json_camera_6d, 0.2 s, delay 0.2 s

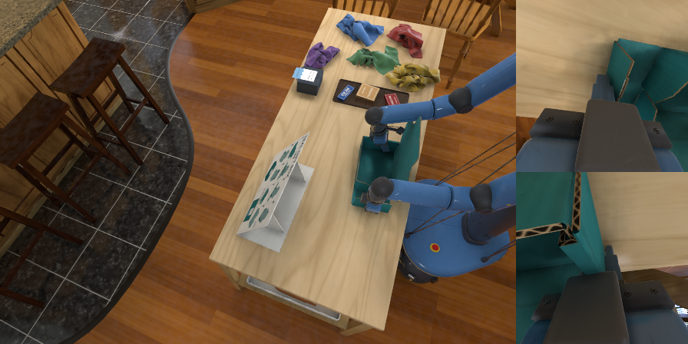R 586 -113 1482, 49 51 71, 25 -86 45, 14. L 455 148 1334, 9 41 91, 27 -89 38, 0. Base. Camera 1296, -7 -49 -87
{"right": {"position": [0.586, -0.113, 1.482], "rotation": [-0.834, 0.042, 0.550, 0.251, -0.858, 0.448], "gripper": 0.014}, "left": {"position": [0.455, 0.148, 1.334], "rotation": [-0.959, -0.209, 0.190, 0.268, -0.887, 0.377], "gripper": 0.000}, "base": [0.000, 0.000, 0.000]}

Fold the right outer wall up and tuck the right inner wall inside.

{"right": {"position": [0.590, -0.109, 1.488], "rotation": [-0.805, 0.076, 0.588, 0.239, -0.866, 0.439], "gripper": 0.011}, "left": {"position": [0.456, 0.156, 1.354], "rotation": [-0.959, -0.206, 0.194, 0.269, -0.879, 0.394], "gripper": 0.000}, "base": [0.000, 0.000, 0.000]}
